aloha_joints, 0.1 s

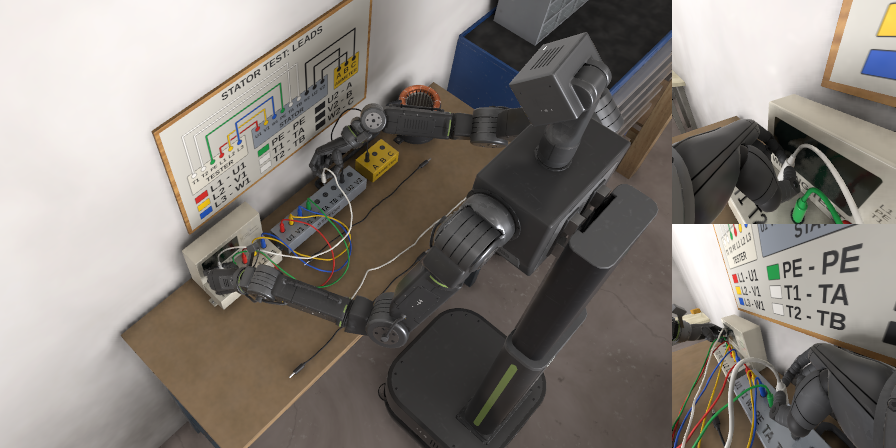R joints 40 5 -47 66 70 -48 11, 541 124 991, -36 63 -69, 87 49 0, 2, tips 15 28 91, 15 48 92, 5 37 53, -8 36 47, -18 35 43. L joints 7 19 23 80 24 -39 48, 561 467 933, 62 -35 -70, -49 -87 1, 2, tips 17 -28 92, 16 -47 92, 6 -38 52, -9 -37 47, -19 -35 43. Torso joints 879. Base. Camera -181 824 2383, 37 -38 -85, -72 -70 1
[0.120, 0.330, 0.394, 1.398, 0.427, -0.674, 0.840, 0.03, 0.017, -0.028, 0.092, 0.016, -0.047, 0.092, 0.006, -0.038, 0.052, -0.009, -0.037, 0.047, -0.019, -0.035, 0.043, 0.706, 0.085, -0.823, 1.147, 1.221, -0.844, 0.199, 0.02, 0.015, 0.028, 0.091, 0.015, 0.048, 0.092, 0.005, 0.037, 0.053, -0.008, 0.036, 0.047, -0.018, 0.035, 0.043, 0.879, 0.000, 0.000, 0.000]

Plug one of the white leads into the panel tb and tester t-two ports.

[0.123, 0.330, 0.391, 1.391, 0.428, -0.669, 0.838, 0.01, 0.018, -0.051, 0.074, 0.020, -0.026, 0.075, 0.006, -0.038, 0.053, -0.009, -0.036, 0.046, -0.019, -0.035, 0.043, 0.706, 0.084, -0.824, 1.145, 1.221, -0.844, 0.198, 0.00, 0.018, 0.052, 0.072, 0.021, 0.026, 0.075, 0.005, 0.037, 0.053, -0.008, 0.036, 0.047, -0.018, 0.035, 0.043, 0.879, 0.000, 0.000, 0.000]
